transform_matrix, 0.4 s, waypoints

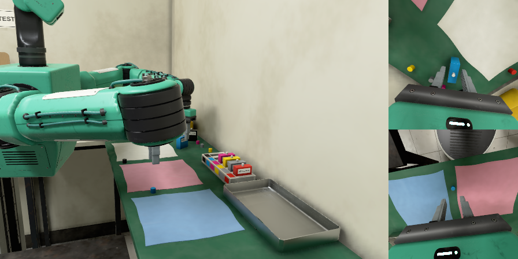R 400 -98 111, 0 0 -100, -23 97 0, 34. L 518 336 56, -1 0 -100, -74 67 1, 39. Base. Camera 409 -997 428, 12 96 -25, 99 -11 2
right matrix: -0.974 -0.228 0.000 0.400 -0.228 0.974 -0.001 -0.098 0.000 -0.001 -1.000 0.111; gripper: 0.034
left matrix: -0.673 -0.740 -0.006 0.518 -0.740 0.673 0.004 0.336 0.001 0.007 -1.000 0.056; gripper: 0.039
base: 0.000 0.000 0.000

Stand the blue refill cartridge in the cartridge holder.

left matrix: -0.673 -0.740 -0.004 0.518 -0.740 0.673 0.004 0.335 0.000 0.006 -1.000 0.051
